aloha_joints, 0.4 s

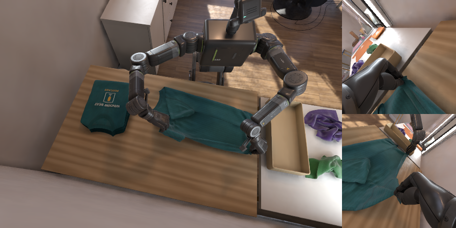R joints 103 59 -80 68 121 -89 -69, 536 -365 185, 6 -1 -100, 14 99 0, 0, tips 13 48 122, 21 48 125, 2 49 125, -13 47 121, -28 49 109. L joints 110 13 -118 69 76 -86 115, 637 148 65, 0 0 -100, -53 -85 0, 0, tips 14 -41 125, 21 -53 126, 4 -48 125, -12 -47 121, -27 -49 109. Torso joints 210. Base. Camera 861 -297 1070, -40 -2 -92, -3 100 -1
[1.921, 0.221, -2.059, 1.199, 1.334, -1.495, 2.002, 0.00, 0.014, -0.041, 0.125, 0.021, -0.053, 0.126, 0.004, -0.048, 0.125, -0.012, -0.047, 0.121, -0.027, -0.049, 0.109, 1.796, 1.031, -1.398, 1.194, 2.115, -1.558, -1.210, 0.00, 0.013, 0.048, 0.122, 0.021, 0.048, 0.125, 0.002, 0.049, 0.125, -0.013, 0.047, 0.121, -0.028, 0.049, 0.109, 0.210, 0.000, 0.000, 0.000]

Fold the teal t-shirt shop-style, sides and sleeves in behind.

[1.927, 0.243, -2.060, 1.239, 1.327, -1.497, 2.019, 0.00, 0.020, -0.081, 0.104, 0.019, -0.029, 0.115, 0.005, -0.040, 0.120, -0.012, -0.048, 0.122, -0.027, -0.049, 0.109, 1.796, 1.133, -1.377, 1.386, 2.106, -1.495, -1.097, 0.00, 0.020, 0.076, 0.105, 0.019, 0.028, 0.114, 0.005, 0.039, 0.120, -0.013, 0.047, 0.121, -0.028, 0.049, 0.109, 0.210, 0.000, 0.000, 0.000]
